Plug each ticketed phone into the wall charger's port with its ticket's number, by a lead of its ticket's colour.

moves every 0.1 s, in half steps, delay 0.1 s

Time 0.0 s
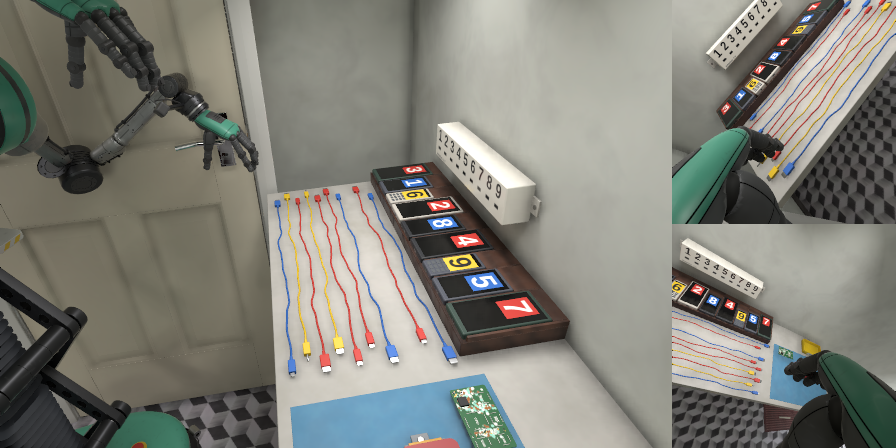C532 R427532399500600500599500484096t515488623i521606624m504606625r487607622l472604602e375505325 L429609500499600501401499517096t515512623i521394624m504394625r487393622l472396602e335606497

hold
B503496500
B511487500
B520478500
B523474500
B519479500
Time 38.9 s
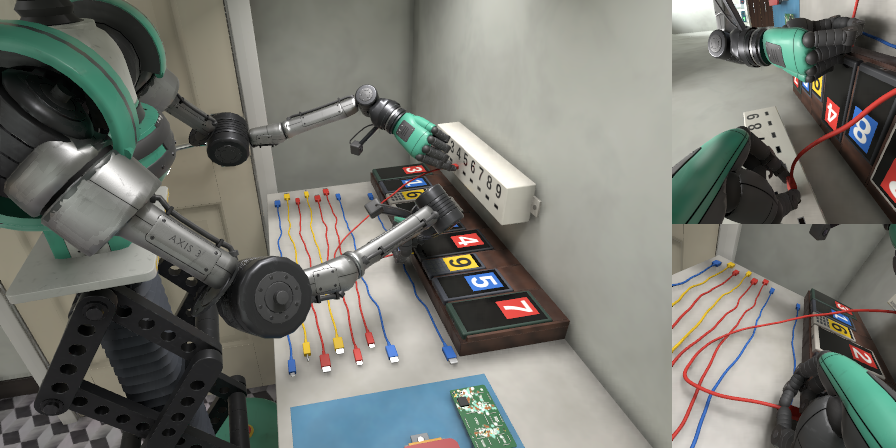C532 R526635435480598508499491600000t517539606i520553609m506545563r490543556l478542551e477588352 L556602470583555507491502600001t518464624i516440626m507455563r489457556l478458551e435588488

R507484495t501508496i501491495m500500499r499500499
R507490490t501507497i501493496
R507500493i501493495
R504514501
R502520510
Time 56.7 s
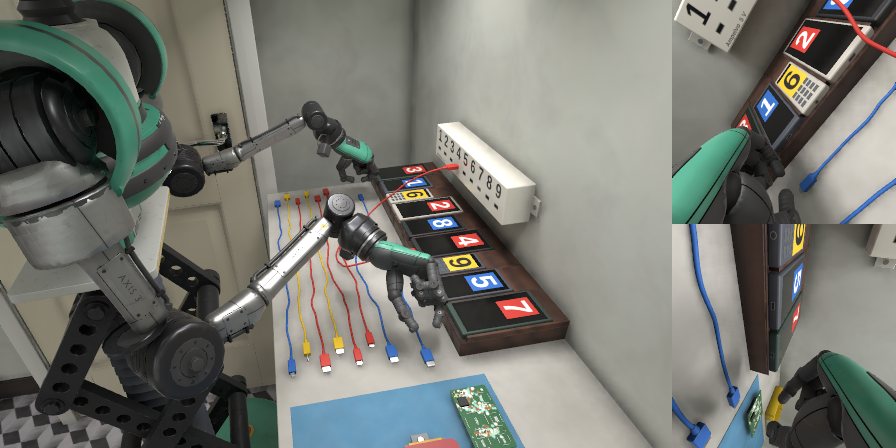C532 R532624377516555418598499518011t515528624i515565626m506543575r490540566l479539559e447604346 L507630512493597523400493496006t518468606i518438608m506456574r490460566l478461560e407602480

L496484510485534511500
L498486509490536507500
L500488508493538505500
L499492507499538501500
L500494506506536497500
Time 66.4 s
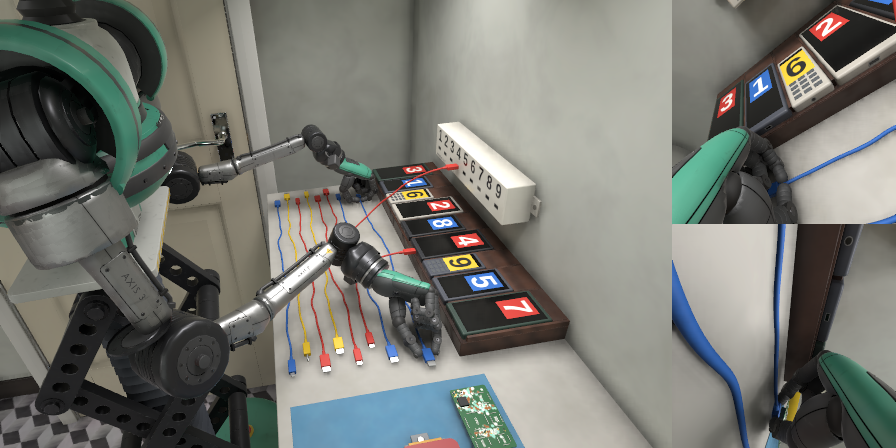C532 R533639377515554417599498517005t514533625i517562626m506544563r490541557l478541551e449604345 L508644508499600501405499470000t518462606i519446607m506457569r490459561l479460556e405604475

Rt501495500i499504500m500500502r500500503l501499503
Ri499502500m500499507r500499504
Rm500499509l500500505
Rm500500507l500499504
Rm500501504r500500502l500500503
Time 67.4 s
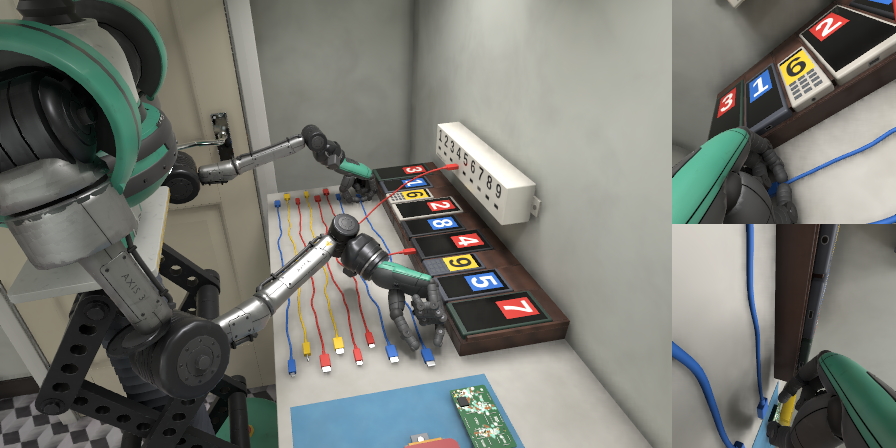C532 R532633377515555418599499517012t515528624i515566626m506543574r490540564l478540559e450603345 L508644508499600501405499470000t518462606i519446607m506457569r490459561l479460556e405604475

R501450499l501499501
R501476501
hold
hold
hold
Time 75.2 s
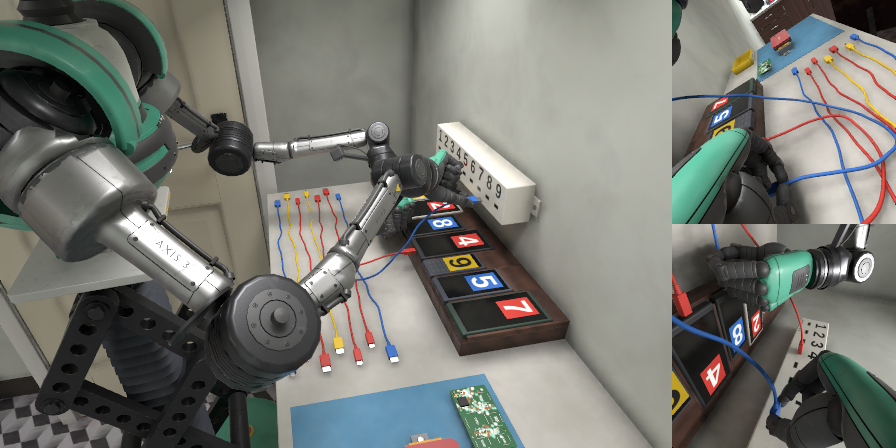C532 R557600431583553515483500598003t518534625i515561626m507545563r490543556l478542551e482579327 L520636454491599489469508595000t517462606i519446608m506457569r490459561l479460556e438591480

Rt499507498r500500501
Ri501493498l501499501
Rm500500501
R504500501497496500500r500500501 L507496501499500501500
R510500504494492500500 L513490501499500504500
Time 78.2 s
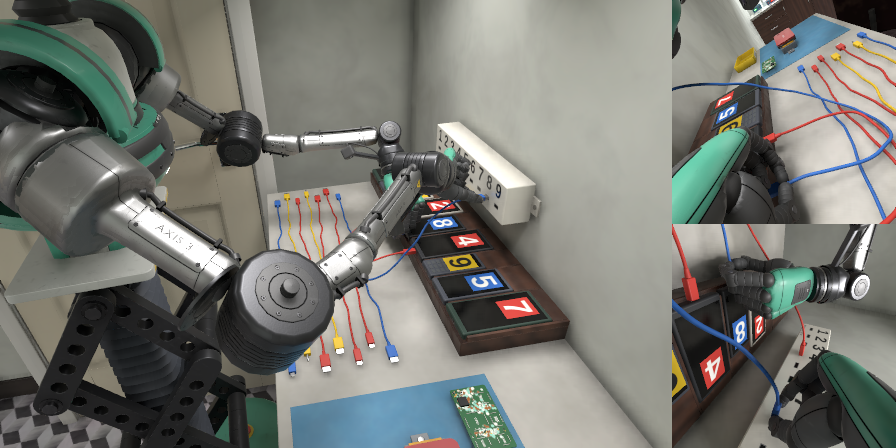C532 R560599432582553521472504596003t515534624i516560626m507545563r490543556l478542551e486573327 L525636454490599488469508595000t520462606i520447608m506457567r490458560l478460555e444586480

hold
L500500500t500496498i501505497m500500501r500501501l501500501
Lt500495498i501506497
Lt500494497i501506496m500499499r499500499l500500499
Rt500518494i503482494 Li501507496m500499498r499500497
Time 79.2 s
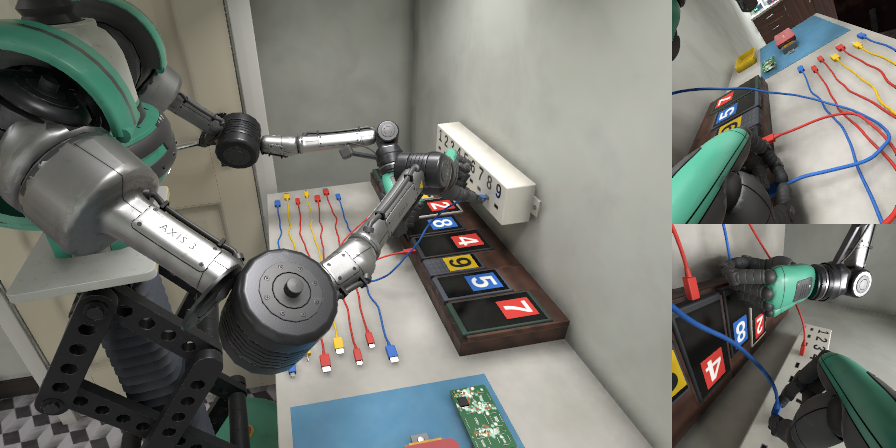C532 R561599432581554522471504596002t516535624i515560626m507545563r490543556l478542551e487572327 L524636454489599488469508595000t518461606i519447608m506456565r490458558l478459553e443586481

R514504502499500499500 Lm500500502r500500501l501501501
R516504501
R518504501
hold
hold
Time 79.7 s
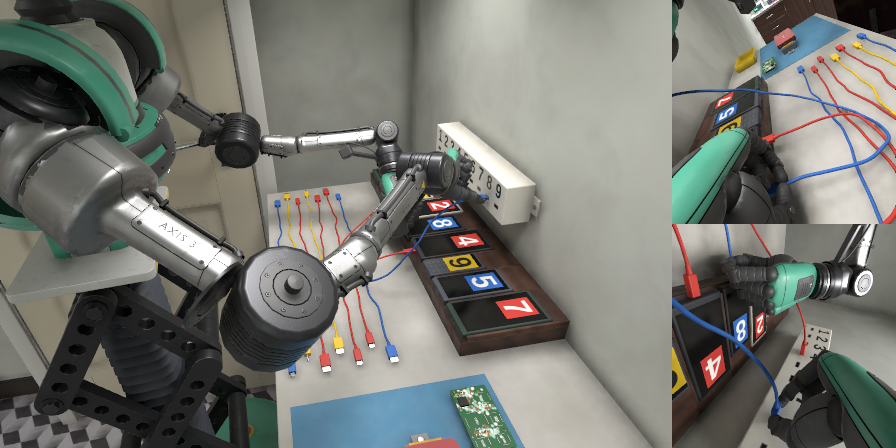C532 R561599432581554522471504596002t516535624i516560626m507545563r490543556l478542551e487572328 L524636454490599488469508595000t517461606i519446608m506456567r490458559l479460553e443586481

R514502499
Lr500500501l500500501
Rt501532485i507467483
Rt501534483i507465481
hold
R518502501
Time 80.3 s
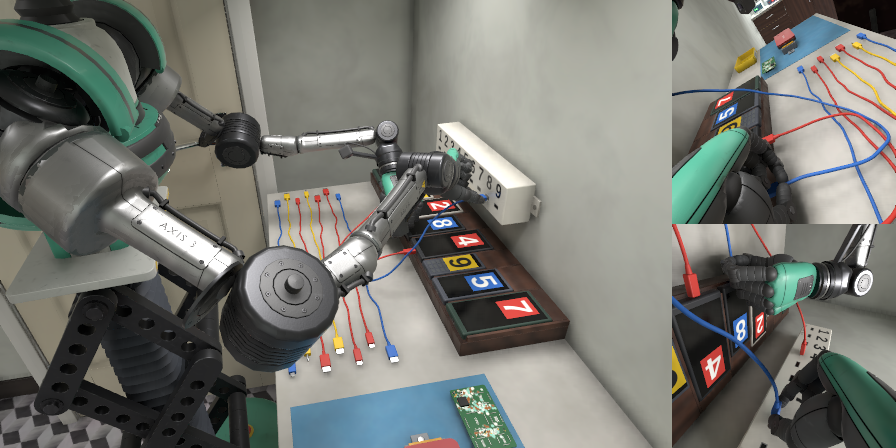C532 R561599432581554522471504596001t516536624i516560626m507545563r490543556l478542551e487572328 L524636454490599488469508595000t517461606i519446608m506456567r490458560l478460554e443586481

R521504501
R523504502
R524504500t503533483i507464480 Lm500500501
R526504502
R524504500
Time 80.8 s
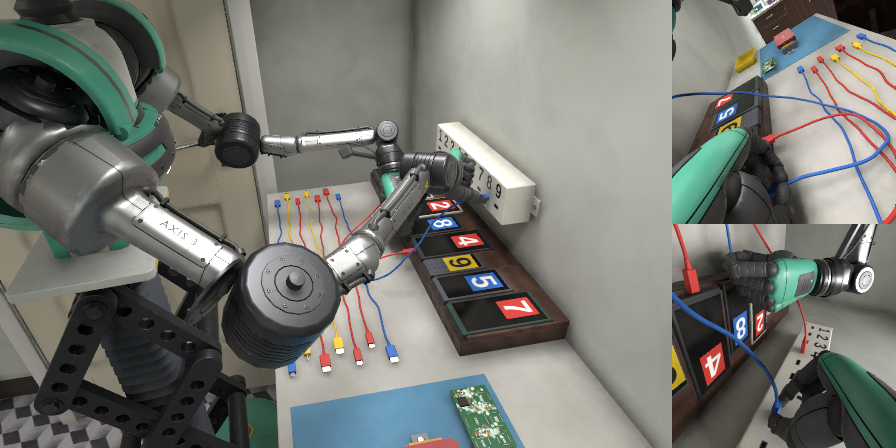C532 R563599432581554522471504596001t517536624i516560626m507545563r490543556l478542551e487571328 L524636454489599488469508595000t517461606i519446608m507456567r490458560l478460554e443586481

R525504499 Lm500500501r500500501l501500501
R527504500
Lm500500501
R521504501 Lm500500501
R514504499 Lr500501501
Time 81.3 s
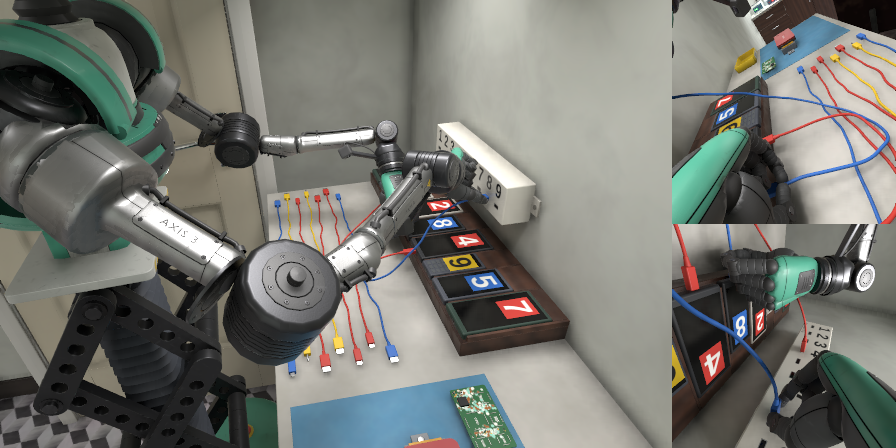C532 R563599432581554522471505595001t519536623i516560626m507545563r490543556l478542551e488571329 L524636454490599488469508595000t517461606i519446608m507456568r490458561l479460555e443586481

R511504500 Lm500500501l500500501
R511504500
hold
hold
R504502501500500500500
hold
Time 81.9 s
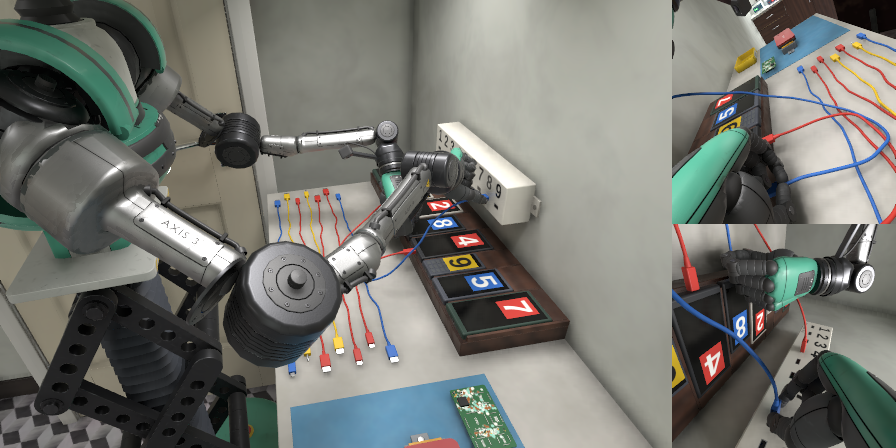C532 R563599432581554522471505596001t519536623i516560626m507545563r490543556l478542551e488571329 L524636454490599488469508595000t517461606i519447608m507456569r490459562l479460556e443587481

R504502501
hold
hold
R501500501
hold
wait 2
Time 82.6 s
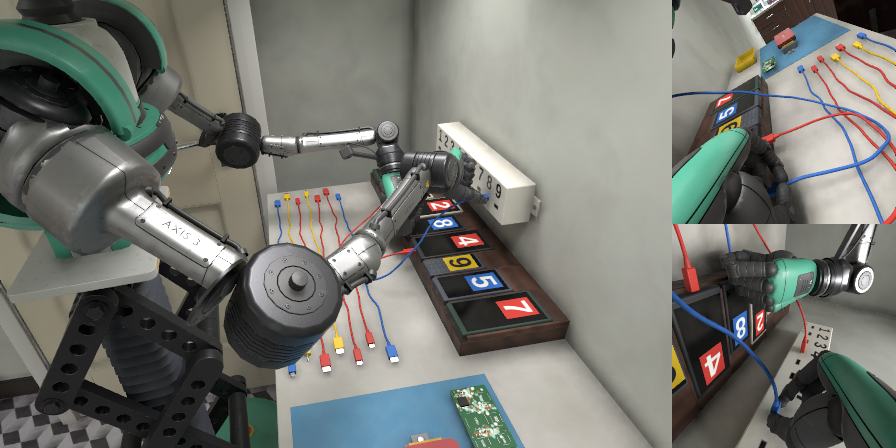C532 R563599432581554522471505596001t518536624i516560626m507545563r490543556l478542551e488571328 L524636454489599488469508595000t517461606i519447608m507456569r490459562l479460556e443587481

Rt501521492i504477491 Lt501497499i501504498m500500501
Rt500504499i501496499 Lt500500499i500500498m500500502r500500501l500501501
Rt500499500i500501500 Lt500505501i499494499m500501503r500500502l500500502
Rt500499500 Lt500507502i499492499m500501503l500500502
Rt500499500i500501500 Lt500507502i499492500m500500502r500500502
Rt500498500i500502500 Lt500504500m500499502r500500502l500500501
Rt499495500i499505499m500500502r500498502l500499502 L500500500t500501499
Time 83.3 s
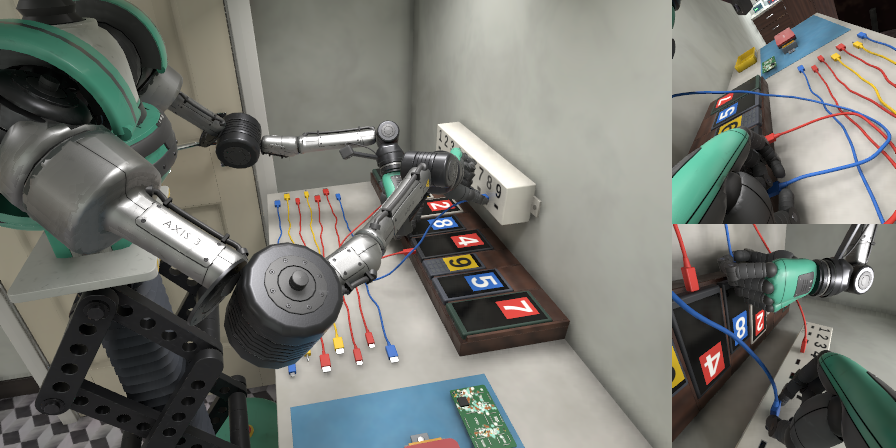C532 R563599432581554522471505596005t518533624i516562626m507545563r490543556l478542551e488571328 L525636454489599488468508595006t517468608i518438607m507457573r490460565l478460558e443587481

Rt497494500i499504499m500500504r500499503l501498503 Li500500501
Rt497497500i499502499m500497506r500498507l501498506 Li500501500l501501501
Rm499499507
Ri500499500m499500504r500500504
Rm499501504r500500502l500500502
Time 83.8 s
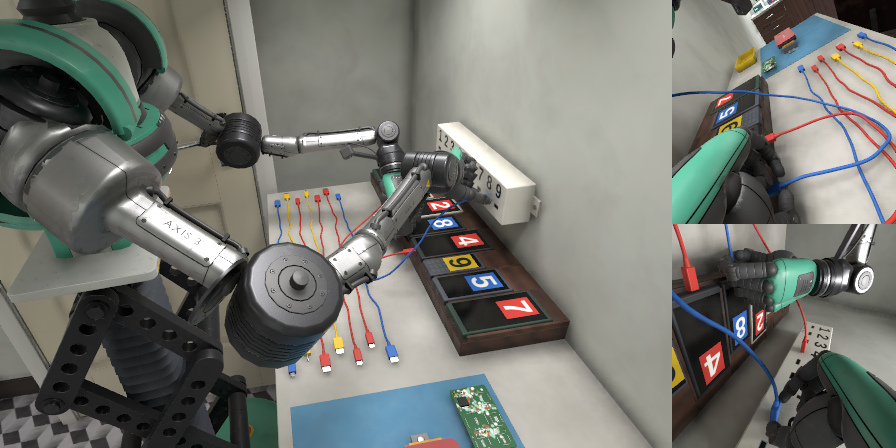C532 R563599432581554522471505596011t515528624i515566625m506543570r490541563l479539557e488571328 L525636454489599488469508595007t517468607i518438608m507456574r490460566l479461560e443586481

R497494497m500500502r500500502l500500502 L499490499
R491476498m500500502 L496468496501500499500
R479460494500502500500m500501502 L490444488501498493500
R456452486500508500500r500499501 L478428477504496481500
R440462477500516500500 L468430476505490474500
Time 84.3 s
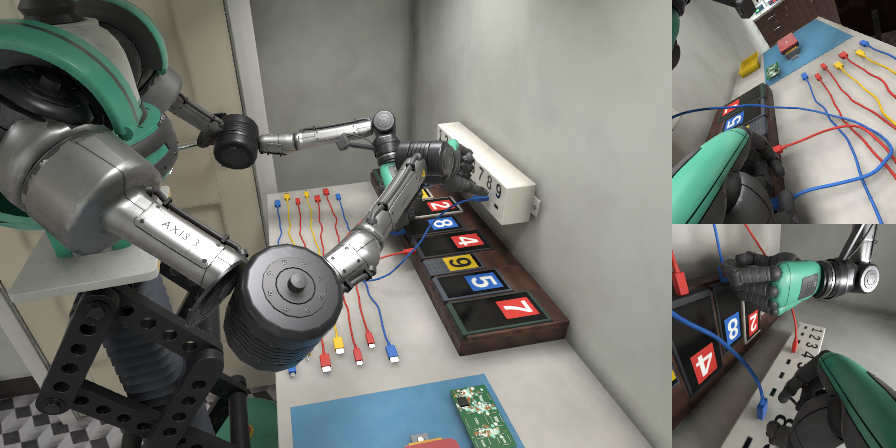C532 R560594431582554521472505596011t515528624i515566625m506543573r490541565l478539559e487571327 L524628452493599489468508594006t517468607i518438608m507456574r490460566l479461560e441588482

R444480470500526500500m500500501 L466446490503480473500
R456500465501534499500 L469466507502472477500
R466510463501538499500 L472478518499468480500
R470512464501540499500 L475484524499466480500
R470514464500540500500 L476488526501466482500
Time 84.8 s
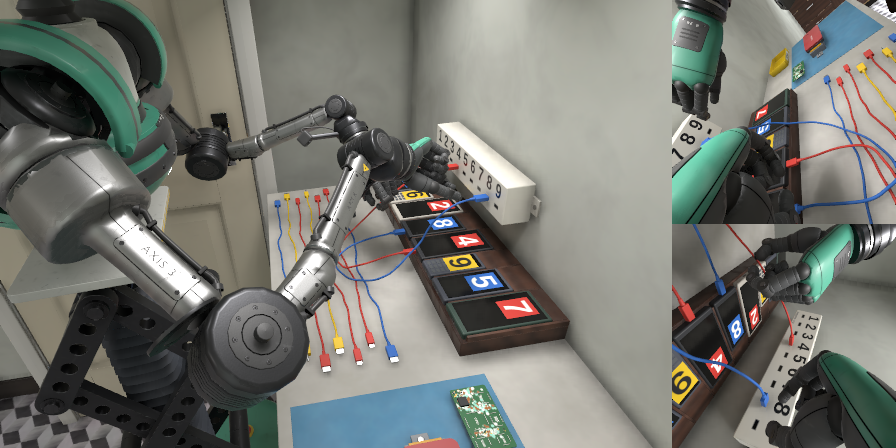C532 R547591422585553499499504600011t515528624i515566625m506543574r490540566l478539559e479578321 L516617453518598494450515586006t517468607i518438608m507456574r490460566l479461560e422596486

R470514464500540500500 L474490525499466483500
R473518464501540499500 L476490526501466484500
R473522464500538497500 L477492528501466484500
R473524464499538499500 L477494533501464484500e434514474
R475526466500538500500 L476498538502464489500e438512467
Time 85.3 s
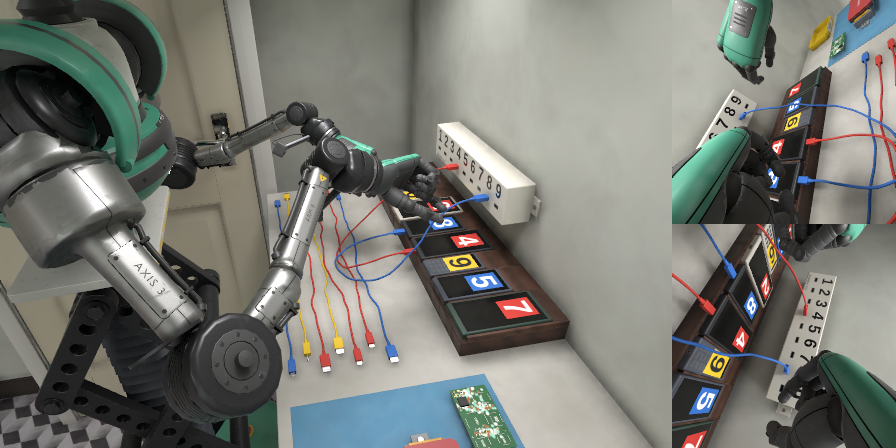C532 R540596411580553470534502594011t515528624i515566625m506543574r490540566l478539559e471587324 L511614460534594502429524566006t517468607i518438608m507456574r490460566l479461560e403600486

R475530466500540500500 L476502541502464491500
R475532466500540500500 L476506546503462494500
R475532466500538500500 L477512552503462497500
R476534464499538499500 L478514559504462501500
R474536463499538499500 L478520565503464506500
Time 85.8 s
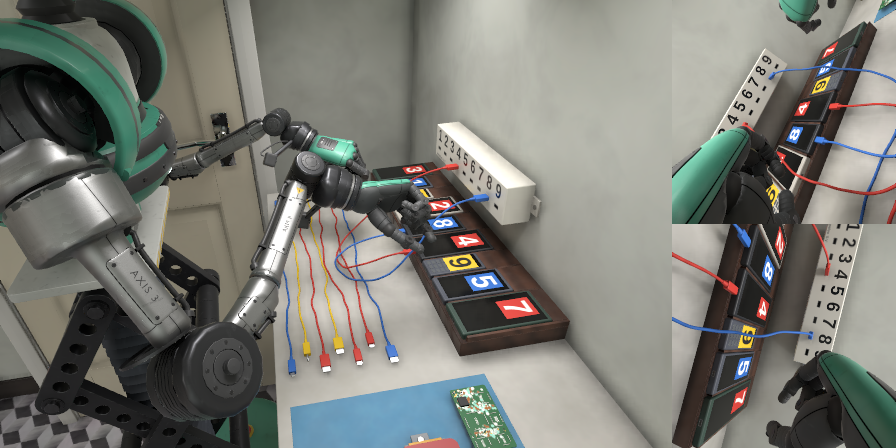C532 R533604400564554445565501576011t515528624i515566625m506543574r490540566l478539559e464594328 L505615473536592516412528539006t517468607i518438608m507456574r490460566l479461560e388602477

R476536464500538500500 L480526569502464510500
R476538464500538500500 L480530572503466514500
R476538464500538500500 L483532574502466518500
R477538463500538500500 L485534576501468520500
R479540461500538500500 L485536576501470520500e528506496
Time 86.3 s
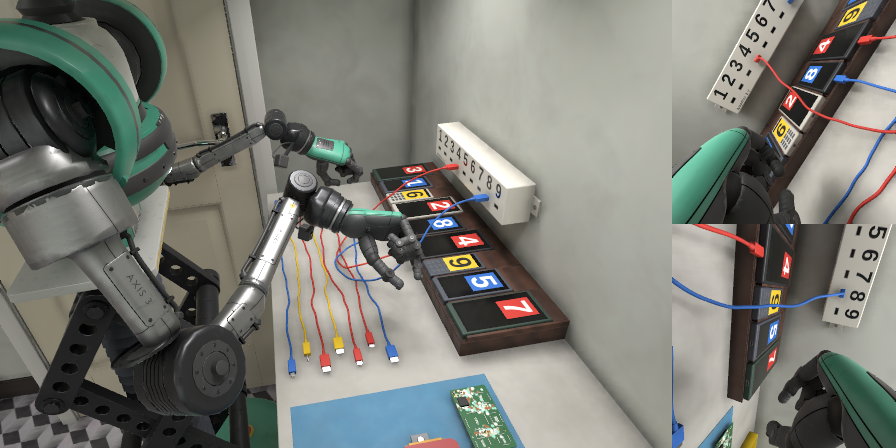C532 R525614390541554427587500549011t515528624i515566625m506543574r490540566l478539559e458599333 L499623493518594527402516509006t517468607i518438608m507456574r490460566l479461560e386604472

R479540461501538499500 L486538577501470520500
R479538464501536499500e461520527 L489534571501472520500
R482532470500530500500e453520530 L488528560502476515500
R486524479500522500500e461514524 L490520543500482511500
R493510490e482506513 L495508520
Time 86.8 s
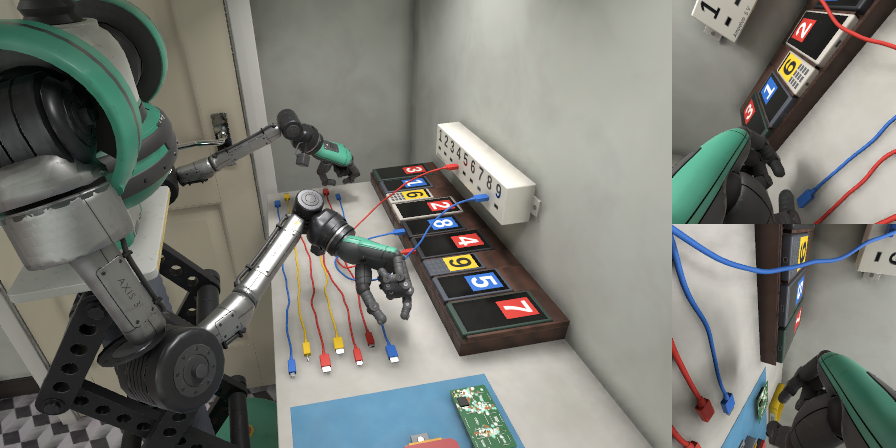C532 R519624380517555418598500520011t515528624i515566625m506543574r490540566l478539559e449603339 L495632511496595530401500485006t517468607i518438608m507456574r490460566l479461560e394605472

L499502504501498501500
hold
hold
hold
R501522501e488504508 L501506499491500498500
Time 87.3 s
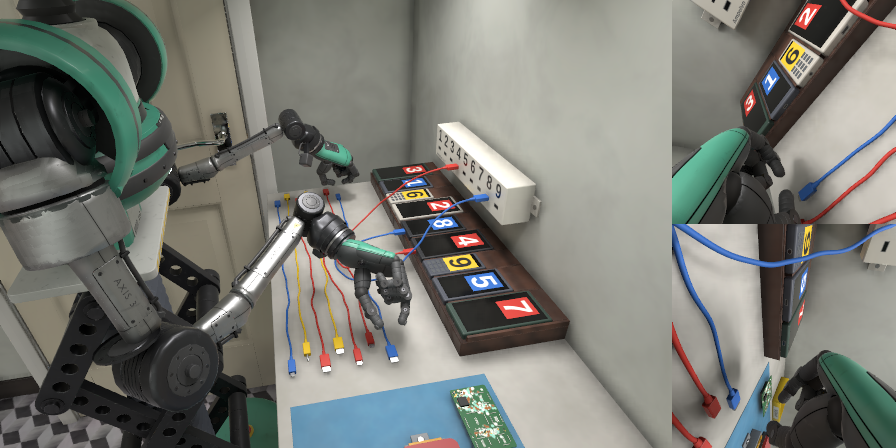C532 R518625379515555418599499517011t515528624i515566625m506543574r490540566l478539559e447604341 L494632513494595530402499482006t517468607i518438608m507456574r490460566l479461560e395605473

R503544500e482506508 L503516497481500496500
R501552499 L503524497474500495500
R503550500 L503528497470498494500
R501542501 L503530497470498494500
R499532499 L501530499474500495500
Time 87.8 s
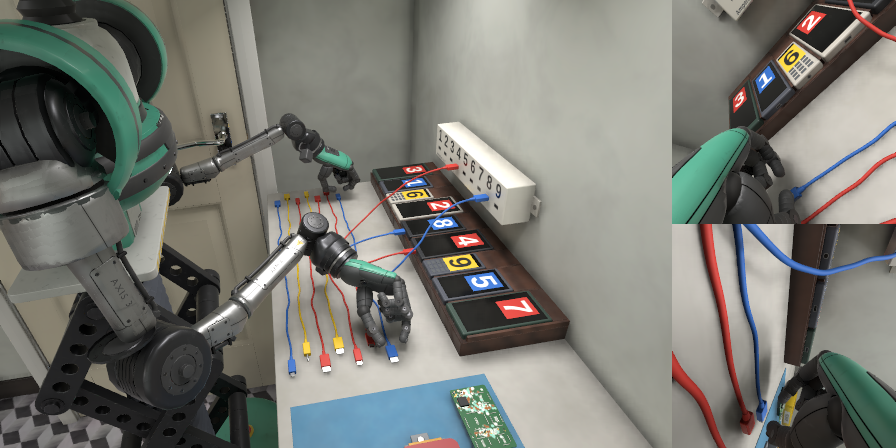C532 R519636379515554417599499517011t515528624i515566625m506543574r490540566l478539559e444605342 L495638511497599510402499482006t517468607i518438608m507456574r490460566l479461560e396605473

R496518499 L499528499486500498500
R493510499 L499524499
R493504499 L494518497
L493516499500500500500
Rt501499501
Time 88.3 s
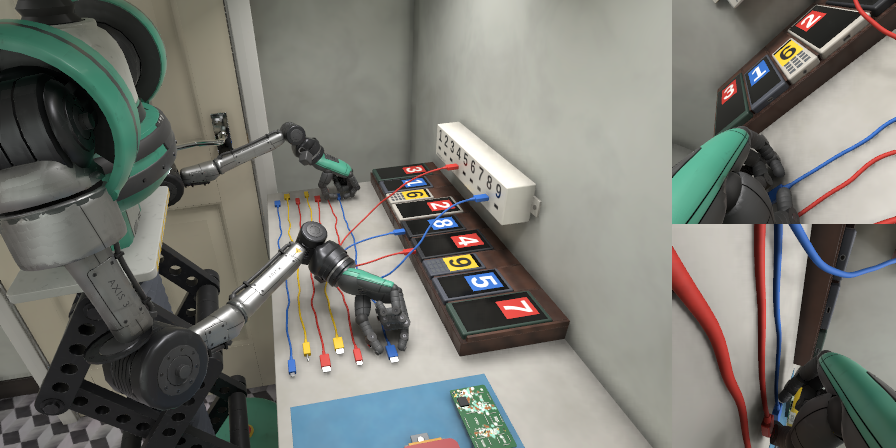C532 R518639379515555418598499517011t514529624i515567626m506544574r490540566l478539559e443605342 L495643510499600501402499482004t517466604i518438608m507456574r490460566l479461560e396605472

Ri500497500 L497512500
Rt502498501i501497500 Lt501505505
hold
Rt502502500i501495499 Lt501503505i500503500
Rt501505500i501493500 L499508499t501500503i501505500
L499506499t501499503
Rt501506500i501493500 Li501505500
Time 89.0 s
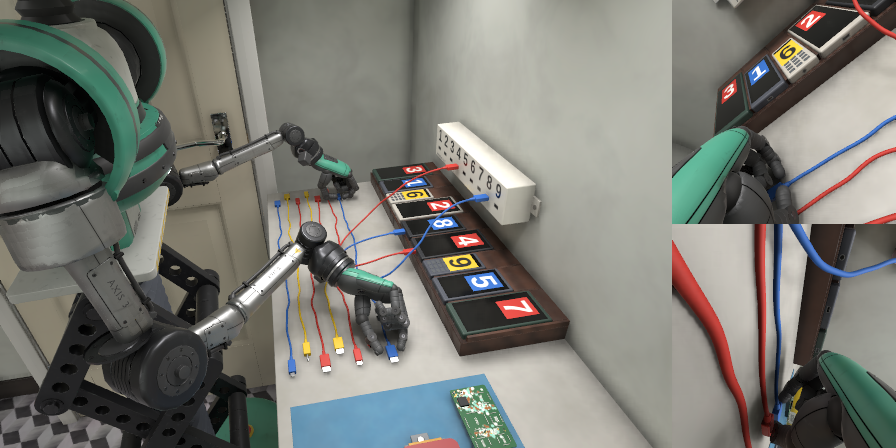C532 R518639379515555418598498517010t514530625i515565626m506544574r490540566l478539559e443605342 L494643510499600501402499482001t517464604i518440608m507456574r490460566l479461560e395605472

Rt501505500i501490499 Lt500499503i500505500
Rt501505500i502490499 Li500505500
Rt501502499i501493498 Lt500498501i500502500
Rt502511496i503485495m500500498r500500499l501500499 Lt500498498i500502498m499500499l500500499
Rt503521492i505476490m500500497r500500497l501500497 Li501502498m500500498r500500498l500500498
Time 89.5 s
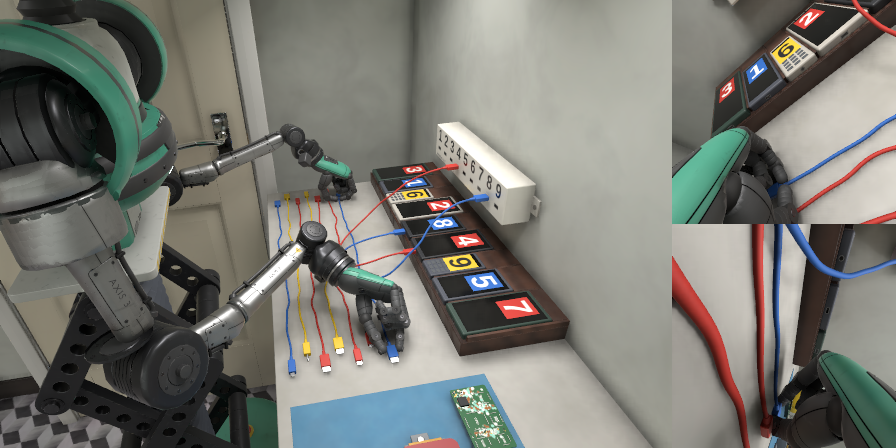C532 R518639379515555418598498517004t514534625i515562627m506544574r490540566l478539559e443605342 L494644510499600501402499482000t518463607i519446608m507456574r490460566l479461560e395605472

R499504499500500503500t503526489i505470487m500500497 Lt500496498i501505498m500500497r500500497
Rm500500497r500500497 Lt501496498i501506498m500500497r500500497l500500497
Ri501471487m500500497r500500497l500500498 L501500501t501495498i501506497m500500497r500500497
Rt506523490m500500497l501500498 Lt501494497i501506496m500500497r500500497l501499498
Rm500500497r500500497l501501498 Lm500500497r500500497l501499498
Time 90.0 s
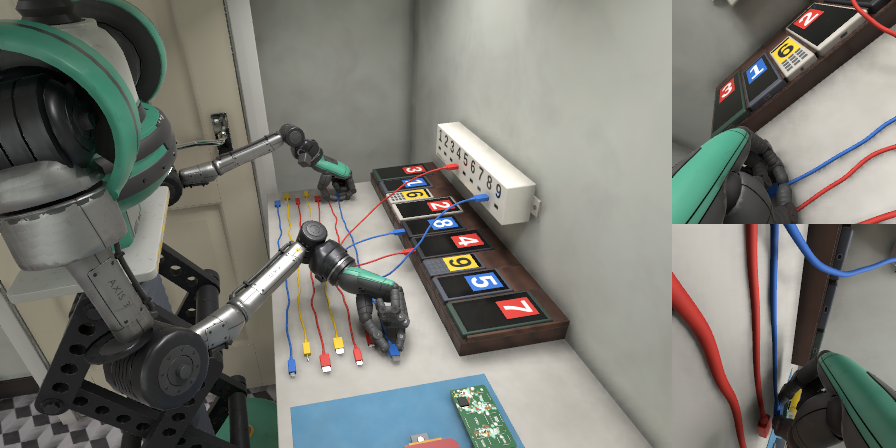C532 R518639379516554418598498517000t512537624i517561627m506544570r490540562l479539556e443605342 L494644510499600501402499482000t518462606i519447608m506456570r490460562l479461556e395605472

Rt506524490m500500497r500500497l500501498 Lm500500497r500500497l501499498
R499504499 Lm500500497l500500498
R508502500t504524490i506470487m500500497r500501498l500500498 Lm500500497r500499497l500500498
R520500502500500500500
R528498505 Lm500499498l500499498
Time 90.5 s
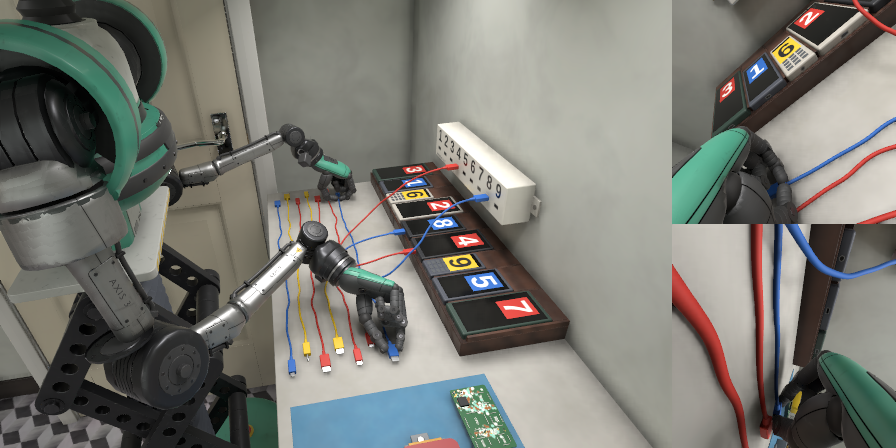C532 R519639379515555418598499517001t513536624i515560626m506544566r490540558l479540553e443605342 L494644510499600501402499482000t518462605i519447608m507456565r490459558l479460553e395605472

R527496506t503522491i504475489m500501498r499501498l500501499
R519496504t502514495i503482493m500501498 Lm500499498r499499499
Rt502512497i502485495l500501499
Rt505516495i500485494r500502499l500501499
Rt504514496i501487496
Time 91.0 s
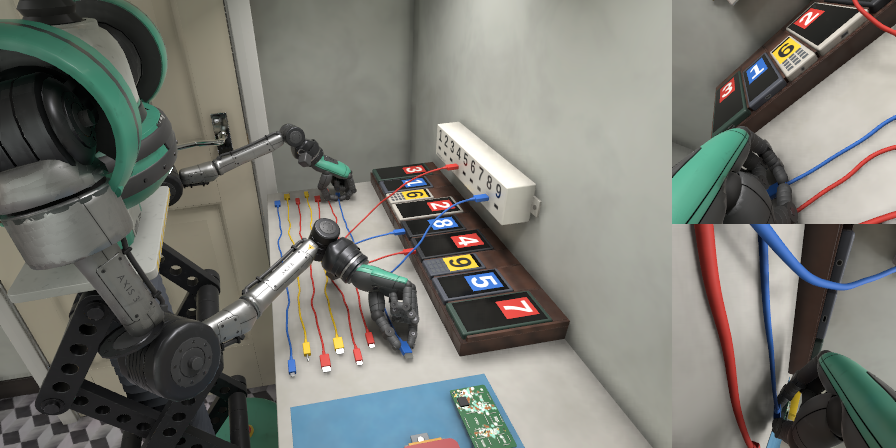C532 R524639380515554417598498517003t511534624i517559626m506545563r490541556l478541551e446604345 L494644510499600501402499482000t518462605i519447608m507455563r490458556l478459551e395605472

Rt503511497i501490497r500501500
Rt501504499i501497499r500499500
Rt500499500i501500500l500499501
Rt500498500i500501500r500499500
Rt500498500i500501500
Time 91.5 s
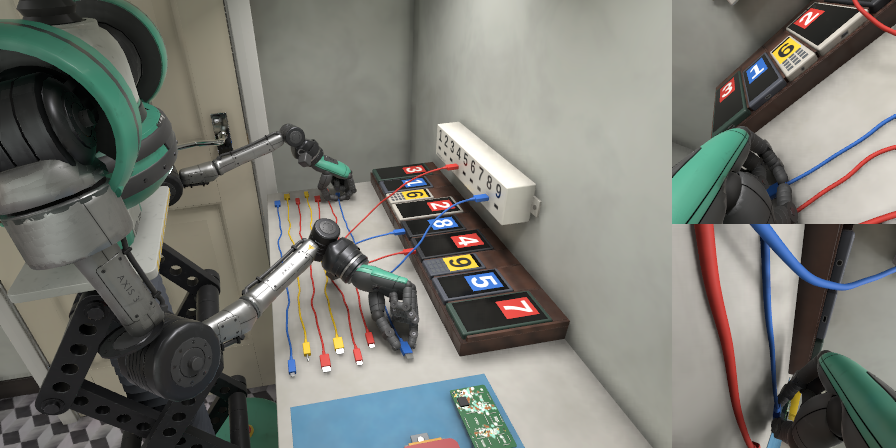C532 R524638380515555418598498517004t511533624i517560626m506545563r490542556l478542551e446604345 L494644510499600501402499482000t518462605i519447608m507455562r490458556l478459551e395605472

Rt500498500i500502500
Rt500495500i499505499m500500502r500500502l501500501
Rt502496500i498505499m500499506r500500504l501499504
Rt503498500i498503499m500498507r500499503l500499503
Rt503500500m500499506r500499506l501499505
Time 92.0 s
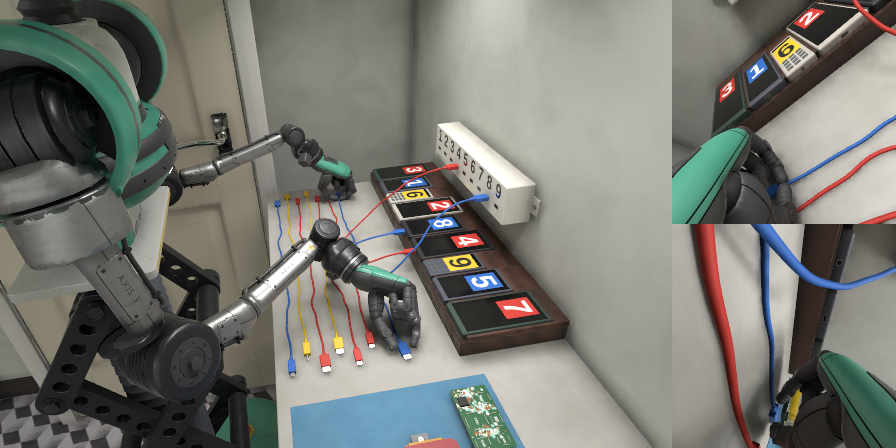C532 R524638380515554418598498517012t511528624i516565626m506545565r490541558l478541553e446604345 L494644510499600501402499482000t518462605i519447608m507455562r490458556l478459551e395605472

Rm500501504l501499504
Rm500501503r500500504l501499504
Rt501500500i500499500r500500502l500500502
Rm500500502r500500502
R500496500l500500501
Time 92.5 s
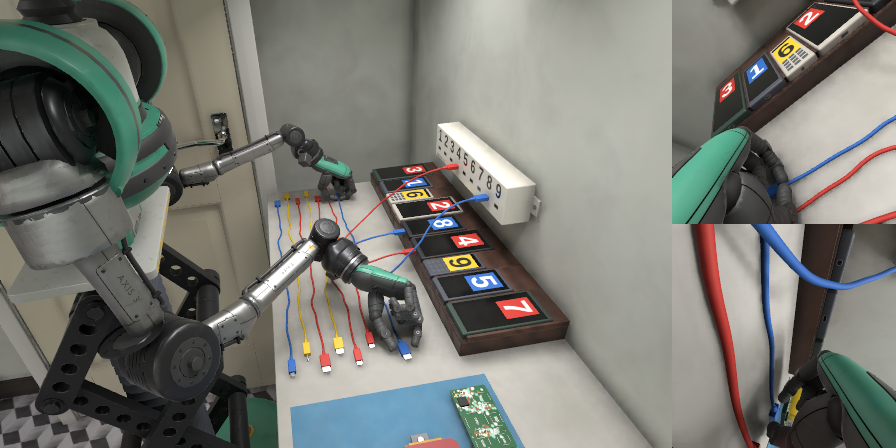C532 R524638380515554418598498517012t515528624i515566625m507544572r490540565l479539559e446604345 L494644510499600501402499482000t518462605i519447608m507455562r490458556l478459551e395605472

R500472500m500500502
R500446500
R500436500
R499440499500500503500
R501462499
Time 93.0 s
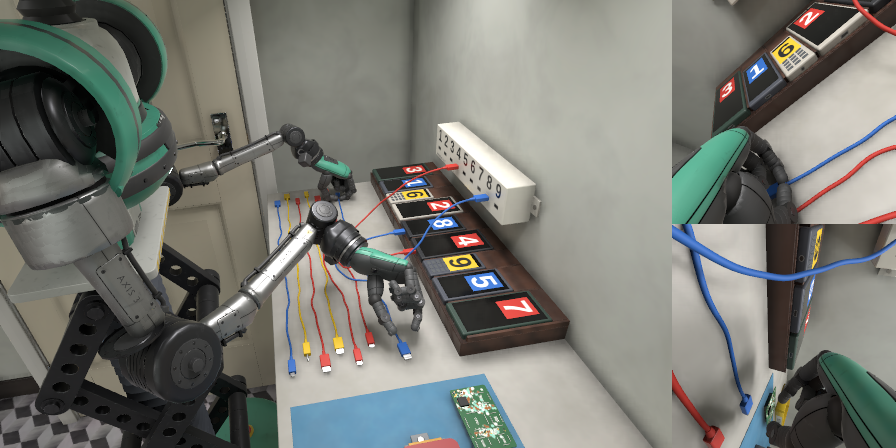C532 R524628380516555418598499518012t515528624i515565625m507544574r490540566l479539560e447604344 L494644510499600501402499482000t518462605i519447608m507455562r490458556l478459551e395605472

hold
R500500500
hold
hold
hold
R500522500500496500500
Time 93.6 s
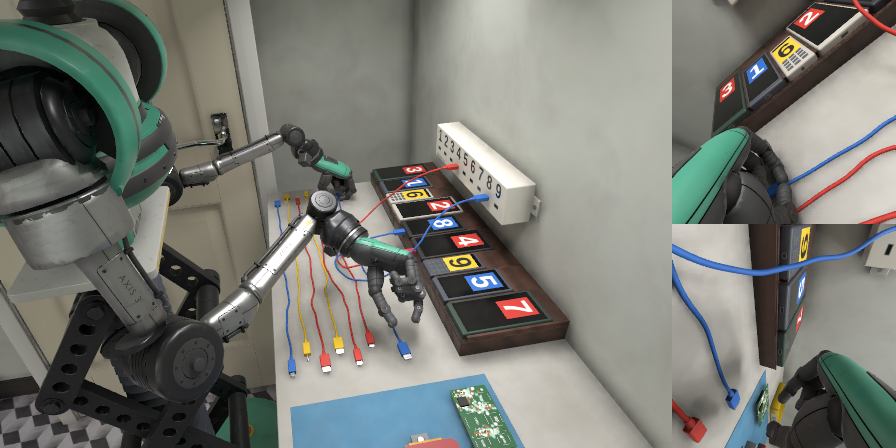C532 R524625380515555418598500518012t515528624i515565625m507544574r490540566l479539560e448604344 L494644510499600501402499482000t518462605i519447608m507455562r490458556l478459551e395605472

R499542501500492500500
R497552500500492500500
R499550501500492500500e497500489
R499544501
R500532500
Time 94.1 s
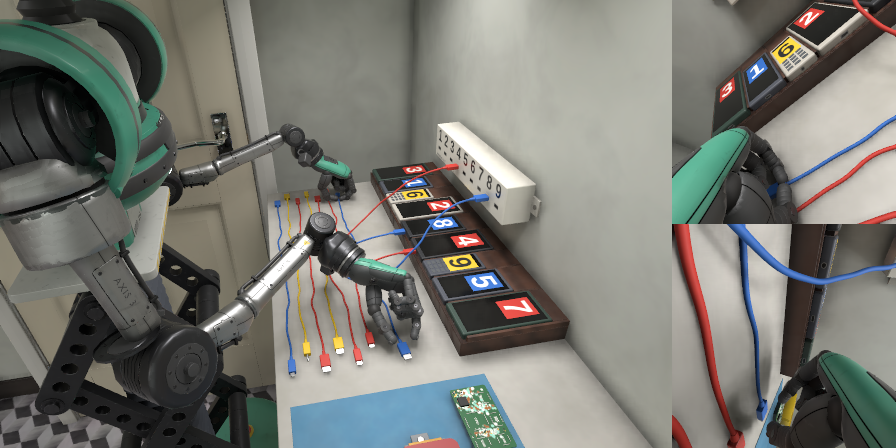C532 R524636381520555419597500523012t515528624i515565625m507544574r490540566l479539560e446604342 L494644510499600501402499482000t518462605i519447608m507455562r490458556l478459551e395605472

R496520499501498499500
R493508499
R494504497500500500500
hold
hold
